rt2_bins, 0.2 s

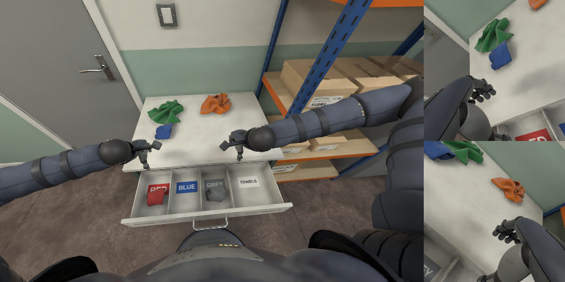R 461 -138 903, 0 -1 -100, 99 14 0, 76, tips 15 1 124, 21 92 125, 4 92 126, -12 93 122, -28 95 107. L 457 236 889, -3 0 -100, -99 -17 3, 76, tips 15 -1 124, 21 -92 125, 4 -92 125, -13 -93 121, -27 -90 109. Base. Head -5 52. Camera 125 -6 1406, 61 -5 -79, -9 -100 0

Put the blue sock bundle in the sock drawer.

0 128 128 128 128 128 128 52 128 128 128 128 128 128 128 128 128 128 128 128 128 128 128 144 127 135 128 127 133 53 128 128 128 128 128 128 128 128 128 128 128 128 128 128 128 128 128 128 128 128
